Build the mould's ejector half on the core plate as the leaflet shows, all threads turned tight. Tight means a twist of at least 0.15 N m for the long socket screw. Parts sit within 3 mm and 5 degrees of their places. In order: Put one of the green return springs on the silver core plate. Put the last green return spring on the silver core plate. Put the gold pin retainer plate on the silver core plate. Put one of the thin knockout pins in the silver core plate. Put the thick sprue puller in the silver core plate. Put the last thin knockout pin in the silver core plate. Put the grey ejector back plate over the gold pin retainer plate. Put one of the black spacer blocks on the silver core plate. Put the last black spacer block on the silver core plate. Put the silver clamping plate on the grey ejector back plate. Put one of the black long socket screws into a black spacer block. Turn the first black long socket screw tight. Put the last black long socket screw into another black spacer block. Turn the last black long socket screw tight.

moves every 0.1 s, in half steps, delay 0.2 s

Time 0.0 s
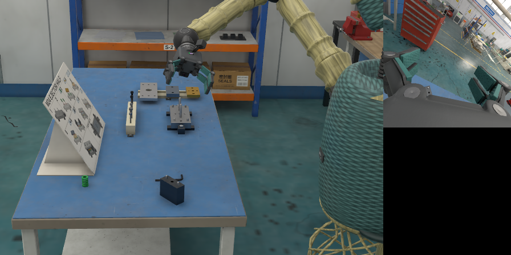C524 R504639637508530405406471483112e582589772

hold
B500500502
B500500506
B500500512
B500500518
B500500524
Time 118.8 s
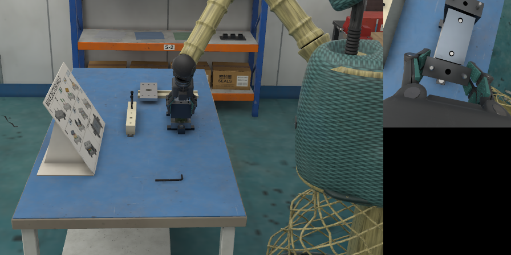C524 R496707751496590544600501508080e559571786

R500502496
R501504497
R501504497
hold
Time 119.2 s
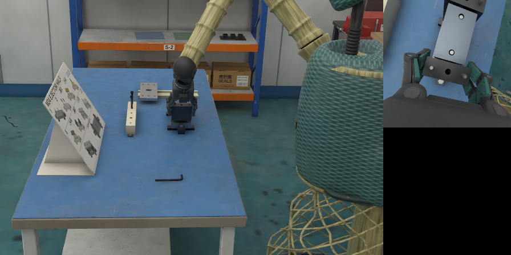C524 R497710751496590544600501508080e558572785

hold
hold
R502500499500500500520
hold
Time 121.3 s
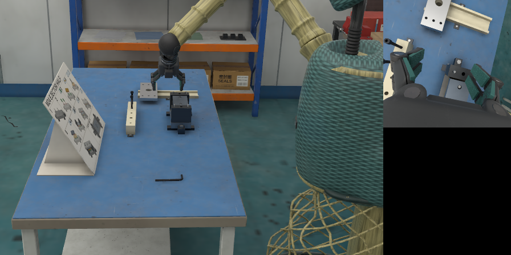C524 R480697788496590544600500509100e570576807

R458500595e499528532
R458500598e498530530
R458500598e495530527
R457500593503498501500e492532524
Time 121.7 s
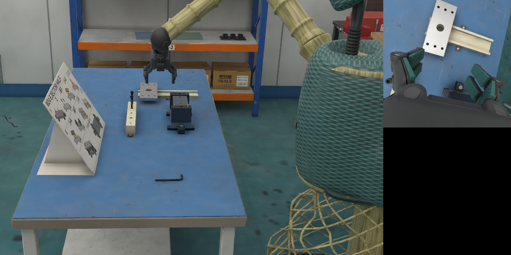C524 R471698809496589545600500508100e570583815

R457502593503498501497e488534522
R460518587503498501497e483538518
R468536572e477542517
R480546543
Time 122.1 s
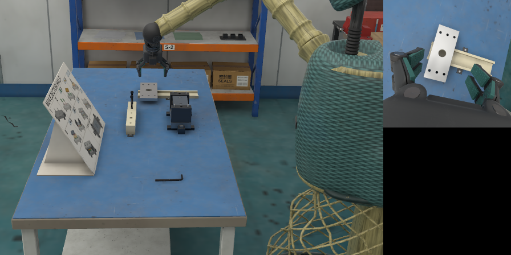C524 R461698831496589545600499509099e568590821

R490542518
R497524502502500503500
hold
R501500497
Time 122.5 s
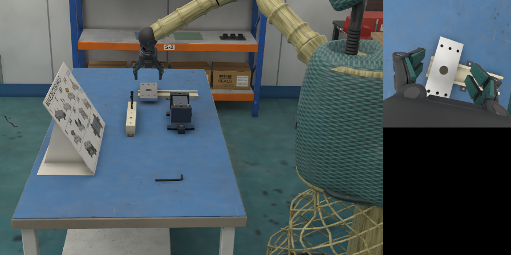C524 R456707842496589545600499509097e564598824

hold
hold
hold
R503518501
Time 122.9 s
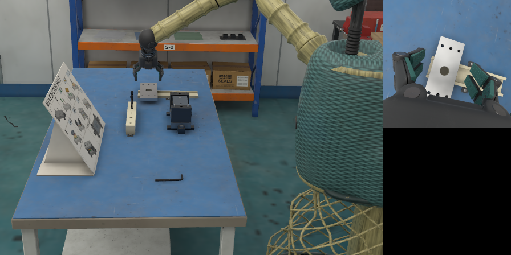C524 R456708842495589546600500509097e563598824

R505540504500502500500
R505552504e485524507
R501548502e485526507
R502538499
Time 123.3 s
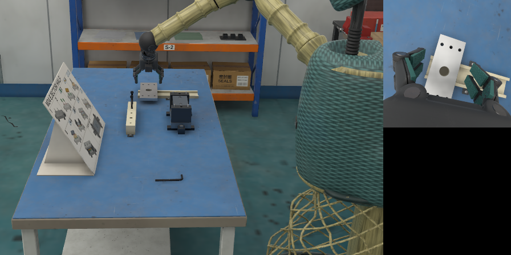C524 R457712842496589546600500509097e562599824

R502524499500500500500
R502512499
hold
hold
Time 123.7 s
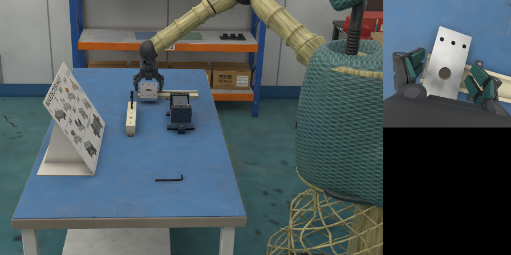C524 R457721843496589546600500508097e559604824

hold
R499498498500500500460
R499498498500500500460
R500498500500500500460
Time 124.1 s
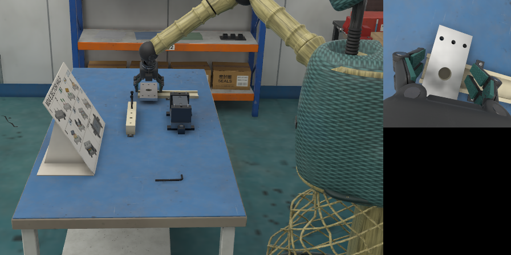C524 R457722843496589546600500508097e559604824

R502498499500500500460
R500498500500500500490
R500498500500500500490
R503498501500500500490
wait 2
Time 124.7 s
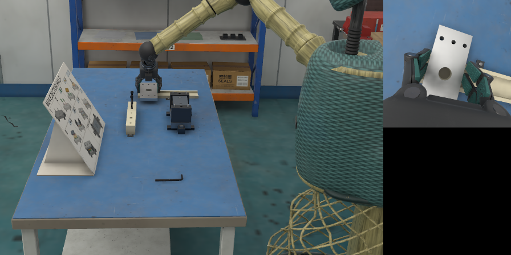C524 R457722843496589546600500508080e559604824

R500498500
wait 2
R500476500
R500450500
R503414489e528464499
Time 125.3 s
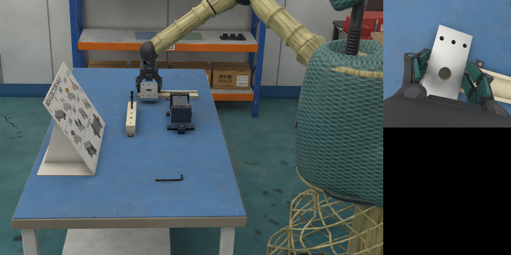C524 R457722843496589546600500508080e559604824

R511384472e538452500
R527394452e542446495
R542420436e542444488
R552448425e536450487
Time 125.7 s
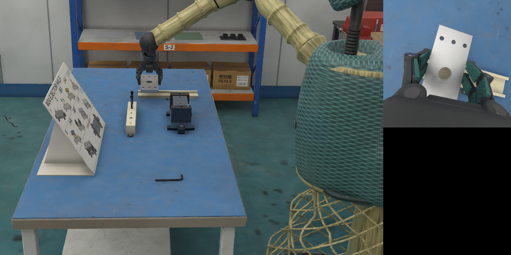C524 R458708842497589546600500508080e565597824

R556460417
R559468413
R562470414
R562470414e528464485
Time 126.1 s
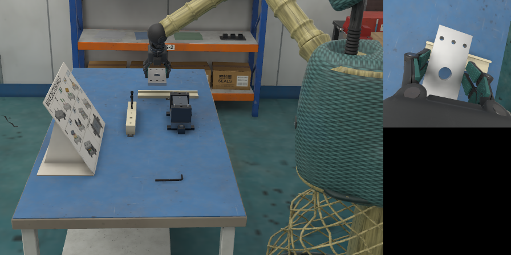C524 R469697827496589546600500508080e573586822

R560470415
R559470413
R558470412e523466476
R558470412
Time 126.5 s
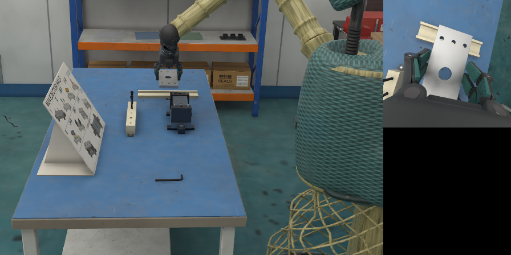C524 R482693809496589546600500508080e579577817

R559472413
R559472413e518470472
R557472414
R556486420
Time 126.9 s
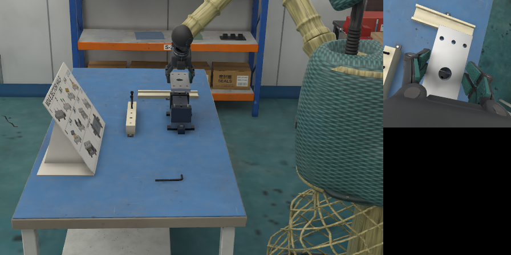C524 R495690791496589546600500508080e584569811

R551502428
R533518451e486498481
R514524477
R505516492
